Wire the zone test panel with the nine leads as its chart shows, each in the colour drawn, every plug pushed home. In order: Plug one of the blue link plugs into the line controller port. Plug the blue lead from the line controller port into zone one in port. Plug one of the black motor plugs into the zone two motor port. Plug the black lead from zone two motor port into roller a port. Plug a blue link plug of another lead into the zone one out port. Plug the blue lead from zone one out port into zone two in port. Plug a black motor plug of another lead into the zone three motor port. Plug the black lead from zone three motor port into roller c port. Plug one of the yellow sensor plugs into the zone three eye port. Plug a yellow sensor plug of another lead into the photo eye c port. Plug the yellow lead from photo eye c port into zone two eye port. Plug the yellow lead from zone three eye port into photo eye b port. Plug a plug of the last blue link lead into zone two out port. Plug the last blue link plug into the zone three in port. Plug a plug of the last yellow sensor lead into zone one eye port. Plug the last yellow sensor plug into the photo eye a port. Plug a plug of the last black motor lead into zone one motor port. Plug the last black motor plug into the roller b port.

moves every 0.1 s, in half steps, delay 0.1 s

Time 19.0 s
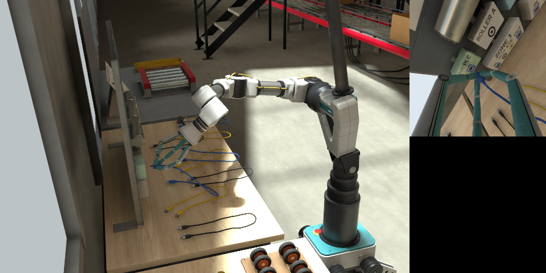C525 R448690607423561483559579513008t500493698i512505699m489504699e529653706

hold
hold
Ri482495494
hold
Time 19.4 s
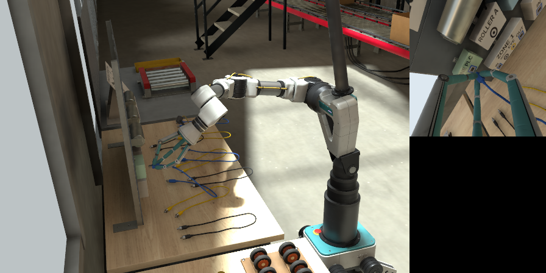C525 R447689607422560482559580513008t500493698i512505699m489505699e529653706

Rt500504499
Rm518495494
hold
Ri482496493
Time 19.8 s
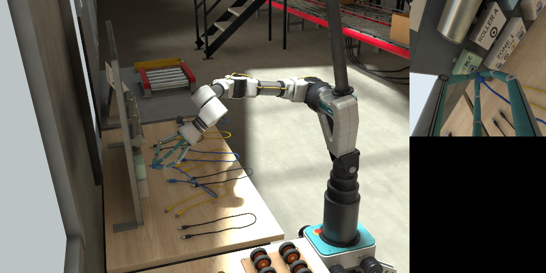C525 R447689607422560482559580513009t500493698i512505699m489505700e529653706

Rm518495493
hold
hold
hold
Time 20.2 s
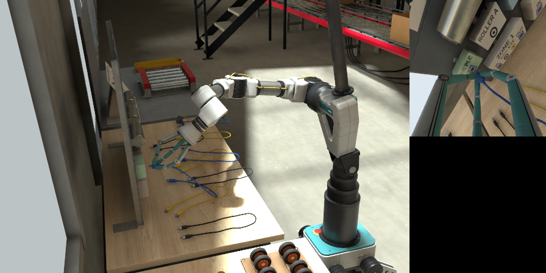C525 R447689607422560482559580513009t500493698i512505699m489505700e529653706

hold
Rm518496493
hold
R498496496504498498500
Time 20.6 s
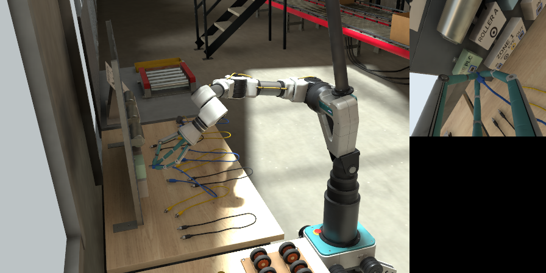C525 R447689607422560482559580513009t500494698i512505699m489505699e529653706

R490494496505496496500t500503499
R485494495506494493500i481495493
R486494497
R488496496m519495493
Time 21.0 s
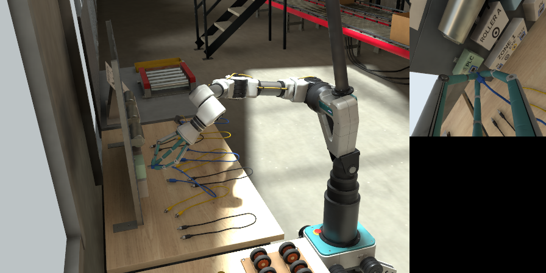C525 R445689607424562482560578517009t500494698i512505699m489505699e529653704

R490498496i481496493
R490498496
R488498498
R491496499
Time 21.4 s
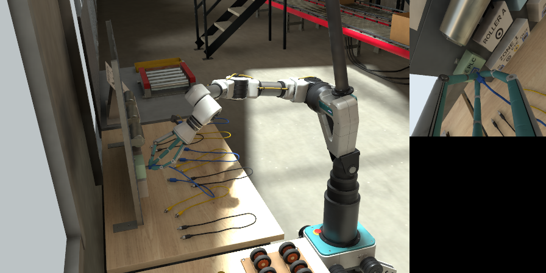C525 R443689606425563482561577518008t500494698i512506699m489505699e530653703

hold
Rm519495493
Rt500501500i481494493
hold
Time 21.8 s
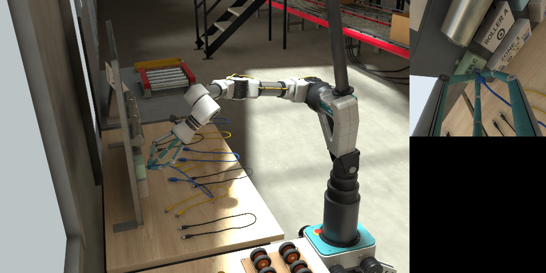C525 R443689606425563481561577518008t500495697i512507699m489506699e530653703

hold
hold
hold
hold
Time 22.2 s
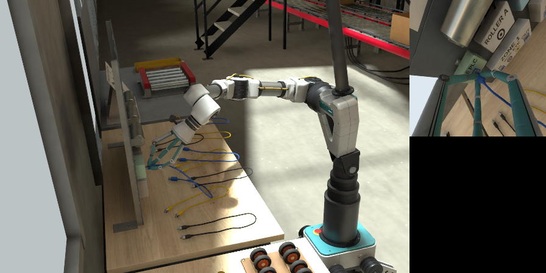C525 R443689606425563481561577518008t500495698i512507699m489506699e530653703

hold
hold
hold
hold
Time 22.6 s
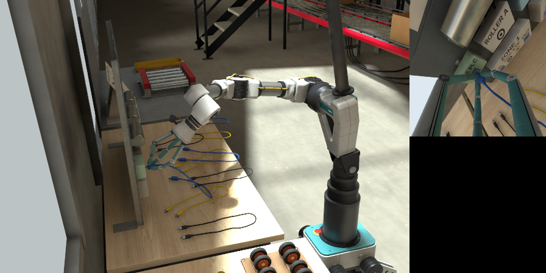C525 R443689606425563481561577518008t500495698i512507699m489506699e530653703

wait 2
Rt500503499i476492490m524492490
R496498500t500506498i472489488m528490488
R494498500
R491498499i474490489m527491489
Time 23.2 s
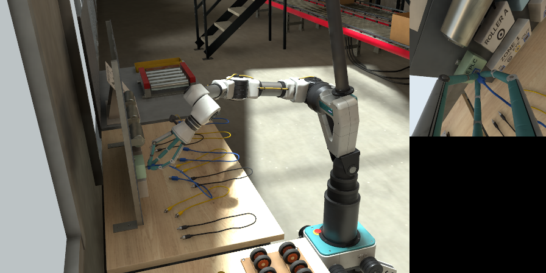C525 R443689606425563481561577518007t500496697i512506699m489506699e530653703

R489498500
R487500501i473490489
hold
hold
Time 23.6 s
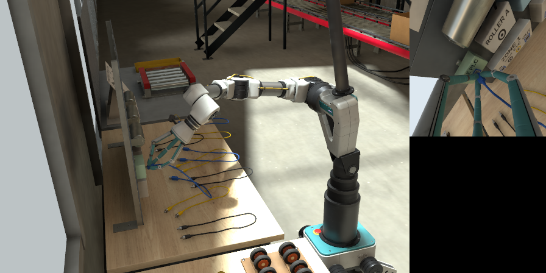C525 R442688606425563481561577518007t500496697i512507699m489506699e530653702

R494498500t500504499
Rm528491488
Rt500503499
hold
Rm528491488
Ri473490488
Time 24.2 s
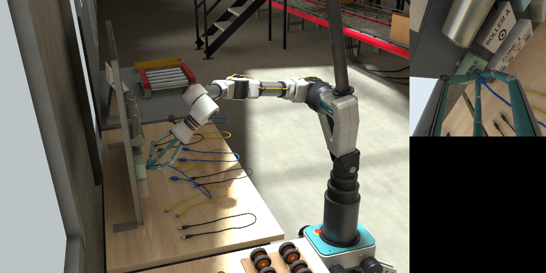C525 R442688606425563481561577518008t500497697i512508699m489507699e530653702

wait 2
R498498501t500502500i486495495m515496495
R503498501t500499500i500500501m500500501
R506498500i501500500m499500500
R508500499i499499500m500499500
R508498499t500499500i499500499m500500499
Rt500498500i500500499
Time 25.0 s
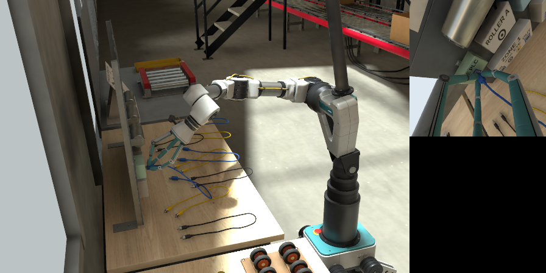C525 R442689606425563482561578517011t500495697i514508700m487508700e530653702

Rt500490500i505503499m496503499
Rt500489502i506503500m495503500
R504498498t500491502i504502500m496502500
R504500498499500503500i499500500m500499500
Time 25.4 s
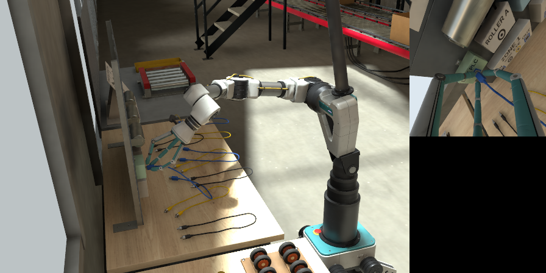C525 R442688606425563482561578517026t500484699i519511699m483510699e530653702

R511504500498502512500t500498500i497498500
R520510502494502522500
R531516507491504532500t500499500m501500500
R538520508488504539500
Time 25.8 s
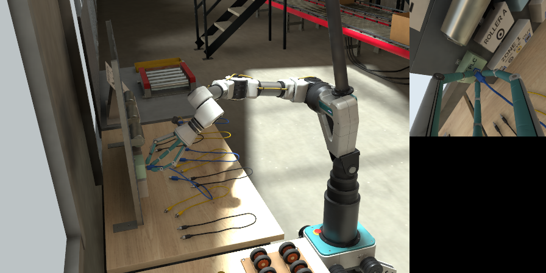C525 R444689606419555481553584515024t500482699i516509699m484509699e528654707

R537522506488504539500
R534518503490502534500
R522512502494502522500e497506508
hold
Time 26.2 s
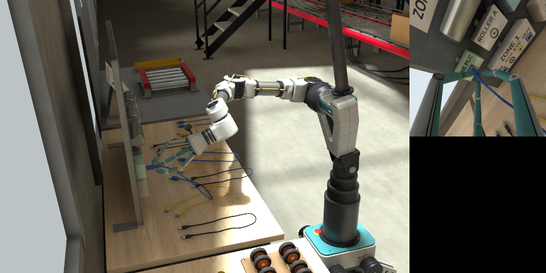C525 R449692608409536479535593508024t500482699i516509699m484509699e527655711

hold
hold
R504498498500500500500
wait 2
R504496500t500504500i496498500m504498500
hold
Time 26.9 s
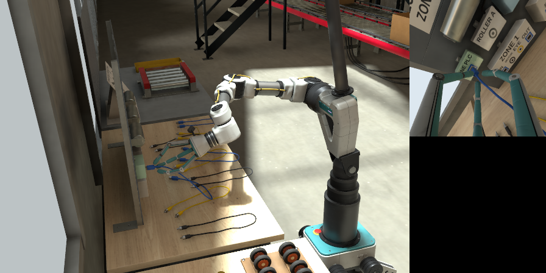C525 R449692608408535480534594508024t500482699i516509699m484509699e527655711

R505496502t500504500i496498500m504498500
R504496500t500504500i496498500m504498500
Rt500504500m504498500
R501496497t500504500i496498500m504498500
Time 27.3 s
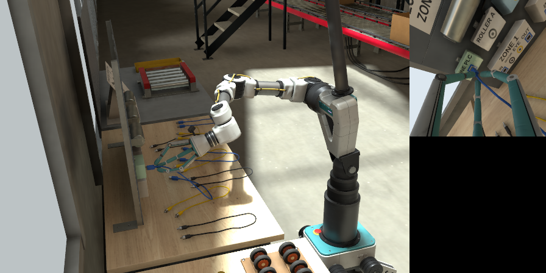C525 R449692608408535480534594508011t500488699i511506699m490506699e527655712

Rt500504500i496498500m504498500
R498496496t500504500m504497500
R498496496t500504500i496498500m504497500
R494494496t500499500i496497500m504497500
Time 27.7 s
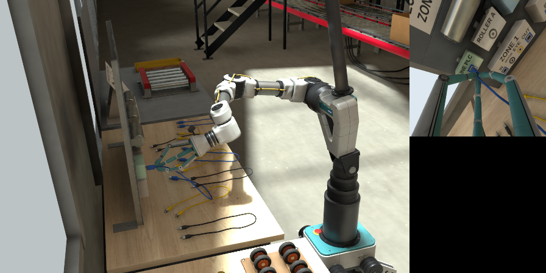C525 R449691608408535480534594508004t500492700i508505699m493505700e527655711

R490494496t500499500i496497500m500499500
R481494497t500504499i495496498m505496498
R478496498t500510497i489493495m512492495
R476496499t500511497i488492494m514491494
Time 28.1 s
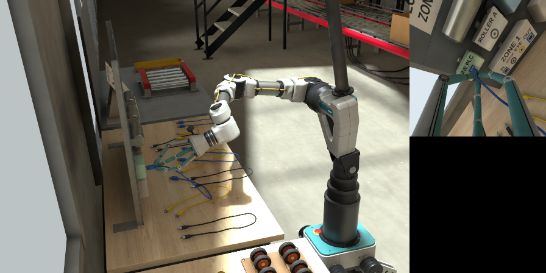C525 R448691607409535480534594508003t500493699i507505700m493506700e527655711

R471498499t500510496i487491493m515490493
R469500498t500510496i486490493m516489492
R470500499t500511496i484488493m517487492
Rt500511496i483487492m519486491
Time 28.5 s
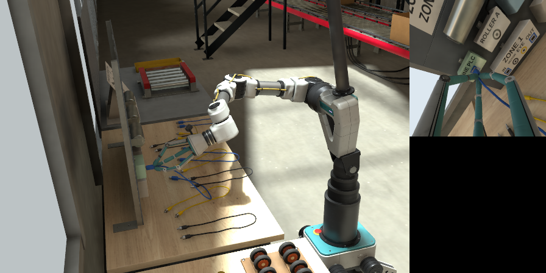C525 R446690607409535479534594508003t500496698i506507699m493507700e527655710

Rt500512496i481486492m520485491
Rt500513495i480485491m521484490
Rt500514495i479484490m523483489
hold
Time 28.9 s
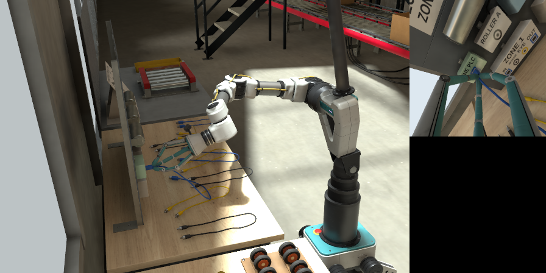C525 R446690607409535479534594508003t500497697i507507699m493508700e527655710

R487500499t500511495i481486491m520484490
R496500500t500501499i492492496m508491495
R504498500t500489501i505500499m495499499
R513498501t500485502i510503500m490502500
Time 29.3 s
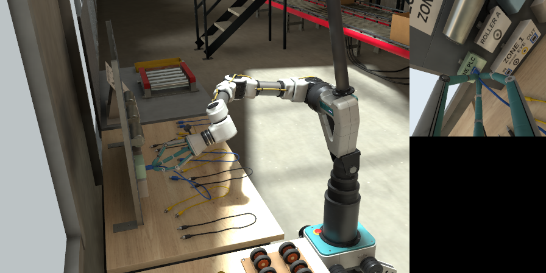C525 R446690607409535479534594508003t500495697i507506699m493507699e527655710

R524488501t500484503i511504501m489503501
R538478502t500493501i507503501m493503501
R539460506500502500500t500499500i502501500m498501500
R532440509499506498500t500501500m501500500
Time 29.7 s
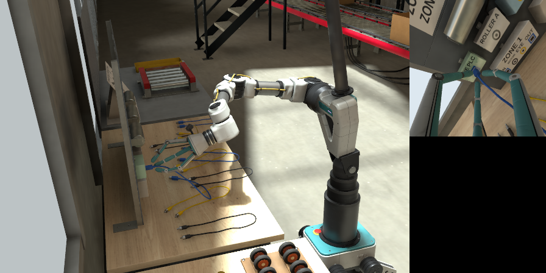C525 R449689608408535480534594508028t500479699i517510699m482510700e527653711

R530444525499514492500i499500500
R532472552498522486500
R538508577499530481500e501484517
R539540596498536479500
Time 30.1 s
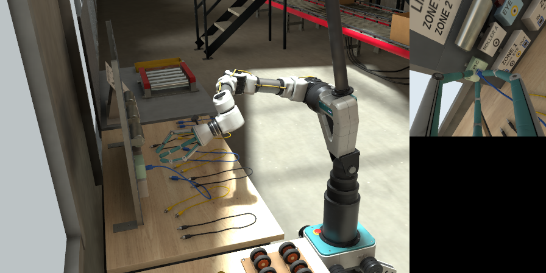C525 R454682613409539487539592504026t500480700i517510699m483509699e528649713

R542558604500536478500
R544566607500536478500
R542570608499536477500
R542570608497536477500
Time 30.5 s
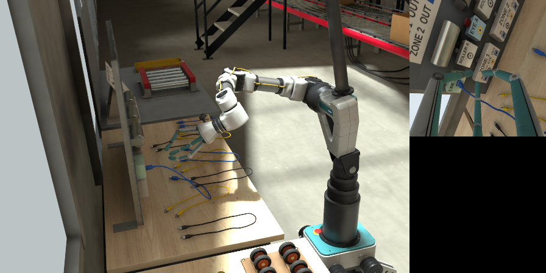C525 R461692632413550504550587494026t500480700i517510699m483509699e526650719

R540572603497538477500
R534576599499540477500e494514528
R526580584500536478500e496512521
R516578567500526485500
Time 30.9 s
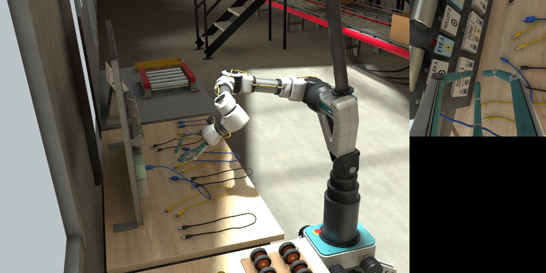C525 R467706651423561521558579482026t500480700i517510699m483509699e525653725

R506578547500516489500
R495582530500512494500
R487580516500510494500
R486576508500508496500
